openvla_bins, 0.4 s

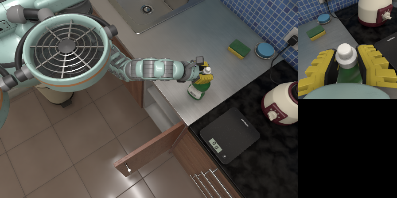R 218 -101 806, 88 -1 48, 22 90 -38, 27. Camera 1282, 4 -40 -92

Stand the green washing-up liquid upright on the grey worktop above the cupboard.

127 131 135 128 128 128 13
